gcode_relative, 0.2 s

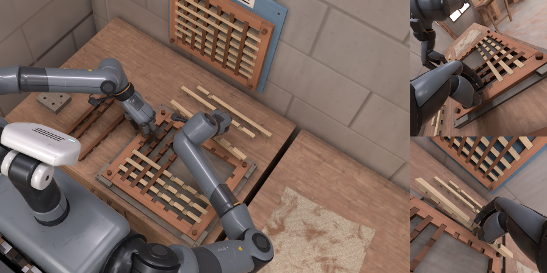R 589 -42 964, 1 -1 -100, 100 1 1, 7, tips 17 36 122, 25 61 124, 6 59 124, -13 42 57. L 466 149 942, 0 -5 -100, -2 100 -5, 19, tips 16 -29 123, 25 -64 124, 6 -64 124, -13 -40 66. Base. Camera -75 -387 2264, 43 24 -87, 59 -81 7

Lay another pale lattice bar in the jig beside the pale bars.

T1 G91 G1 X-46.2 Y1.1 Z0.4 A-0.3 B1.9 C-0.1 S0.0
T2 G91 G1 X0.5 Y43.9 Z-0.2 A-0.1 B0.0 C0.4 S18.7
